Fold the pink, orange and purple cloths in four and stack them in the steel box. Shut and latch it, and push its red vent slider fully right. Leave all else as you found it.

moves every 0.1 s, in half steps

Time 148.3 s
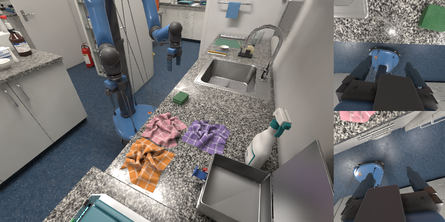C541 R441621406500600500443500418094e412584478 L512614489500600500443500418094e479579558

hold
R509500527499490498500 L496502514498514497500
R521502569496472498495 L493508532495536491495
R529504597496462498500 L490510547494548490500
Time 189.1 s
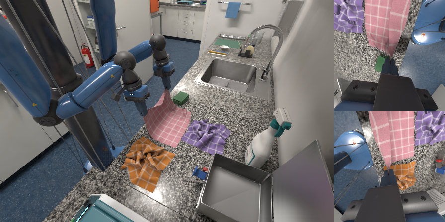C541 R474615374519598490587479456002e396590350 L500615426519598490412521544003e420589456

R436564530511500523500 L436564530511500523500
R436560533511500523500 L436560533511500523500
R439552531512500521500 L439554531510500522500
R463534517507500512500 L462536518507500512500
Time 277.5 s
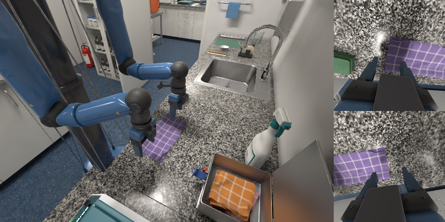C541 R479626339500600500452500412070e403590349 L512634397498600497451496413056e448589442

R488500475500500500497 L503544498
R485502474 L502542499498500501500
R485502474 L500536500
R485500474 L500530500
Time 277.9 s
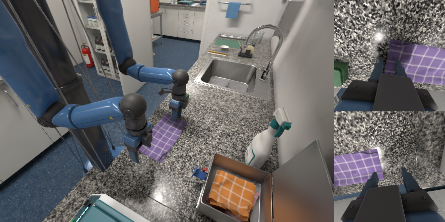C541 R476627333500600501452500412067e401590349 L513642397497600495451494413034e448589443

R485500474 L500520500499500498493
R486500476 L499510498
R488500475 L497506495498500501482
R488502475498502501500 L496506493
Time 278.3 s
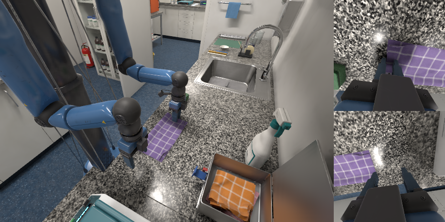C541 R472627328500600500452500413067e399590349 L512644396497600495451494413016e447589443

R487502473498502501497 L495506491498500501490
R487500473 L496506493498500501492
R487500473 L494506494498500501494
R488500475500500500500
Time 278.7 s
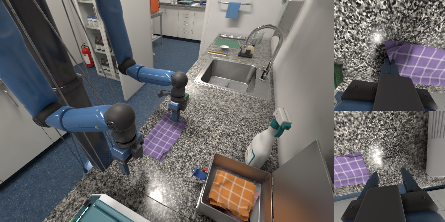C541 R469627322500600500451500413064e398590349 L512644395497600493451493413005e447590443

R488500475500500500497
R488500475 L497506499
R488502475
R487502473 L497506499503500501490
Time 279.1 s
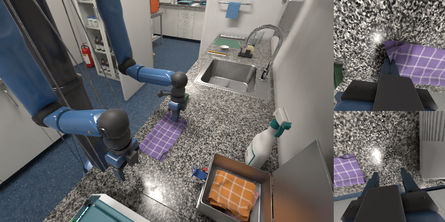C541 R466627316500600500451500413062e397590350 L512644395497600494451493413004e447590443

R485500474 L495496496504500500500
R486500476 L492478491505500497500
R490500478500500500497 L493462488507500496500
R490500483 L494458490507500496500
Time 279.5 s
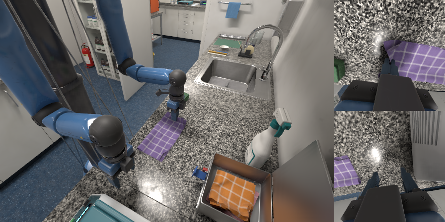C541 R464628311500600500451500413062e397590350 L510638393499600498451498413004e447590442

R493500488 L495470491505500497500
L498486497503500498500
hold
hold
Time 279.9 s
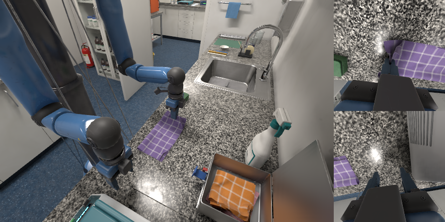C541 R463628310500600500451500413059e397590350 L510635392500600500451500413004e448589441

hold
hold
hold
L483470471
L467440438
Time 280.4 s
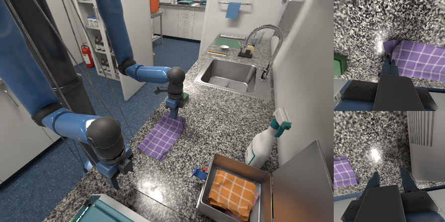C541 R463628310500600500451500413059e397590350 L508633390500600500451500413004e448589440

L457438423498500497500
L454452420497500495500
L452474417499500498500
L451494413501500502500
